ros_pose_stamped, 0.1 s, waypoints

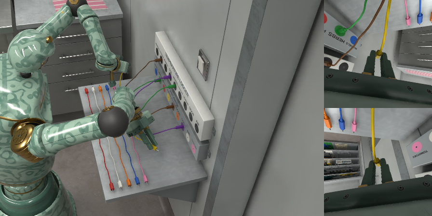R 522 -231 150, 39 -61 -69, 84 54 1, 13. L 518 227 169, 48 54 -69, -78 62 -6, 13. Base. Camera 220 -1159 1269, 24 68 -69, 96 -29 5
right_pose: {position: {x: 0.5222, y: -0.2310, z: 0.1502}, orientation: {x: 0.443, y: 0.806, z: -0.187, w: 0.346}}
right_gripper: {position: 0.0135}
left_pose: {position: {x: 0.5177, y: 0.2272, z: 0.1692}, orientation: {x: -0.412, y: 0.822, z: 0.145, w: 0.367}}
left_gripper: {position: 0.0135}
base: {forward: 0.0000, left: 0.0000, turn_left: 0.000}

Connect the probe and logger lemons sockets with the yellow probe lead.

right_pose: {position: {x: 0.5260, y: -0.2184, z: 0.1783}, orientation: {x: 0.382, y: 0.836, z: -0.161, w: 0.359}}
right_gripper: {position: 0.0005}
left_pose: {position: {x: 0.5234, y: 0.1959, z: 0.1886}, orientation: {x: -0.346, y: 0.852, z: 0.105, w: 0.380}}
left_gripper: {position: 0.0000}
base: {forward: -0.0002, left: 0.0000, turn_left: 0.000}
